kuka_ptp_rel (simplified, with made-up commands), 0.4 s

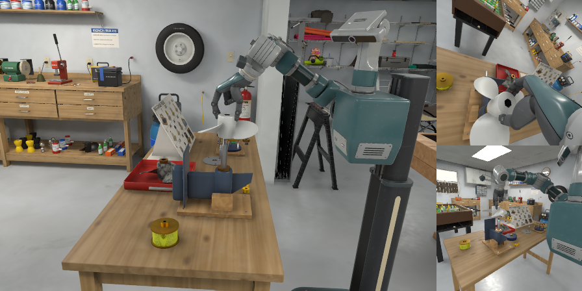R joints 125 5 -95 91 90 -102 109, 496 102 338, 0 0 -100, 88 -48 0, 46, tips 15 15 124, 24 77 125, 6 77 125, -10 42 56, -22 41 51. Torso joints 637. Camera 488 1075 557, 3 -95 -31, -100 -4 3

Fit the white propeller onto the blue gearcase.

PTP_REL {A1 -0.43, A2 3.41, A3 -0.80, A4 3.06, A5 -0.92, A6 -0.03, A7 0.57}
GRIP(31.5)
